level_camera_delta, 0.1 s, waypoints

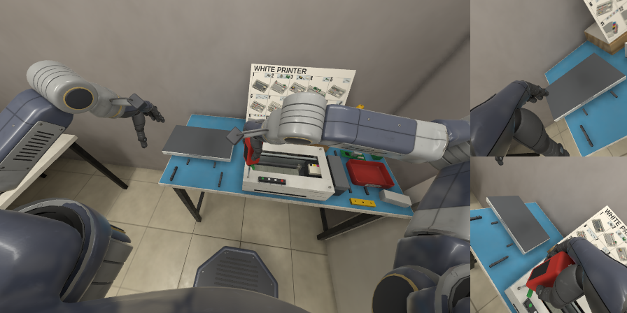R 48 370 303, -5 100 1, -29 -2 96, 36, tips 15 20 124, 21 71 125, 4 71 125, -13 69 121, -28 67 109. L -266 355 372, 1 100 0, -15 0 -99, 96, tips 15 12 123, 21 -105 125, 4 -106 125, -12 -107 122, -28 -104 102. Base. Camera 1428, 0 80 60, 100 0 0

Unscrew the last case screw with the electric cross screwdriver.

R501506499500500500486t500528492i500485497m500492497r501496500l500500500 L500500501t500500501i501499500m500500500r500500500l500500500 B500500500
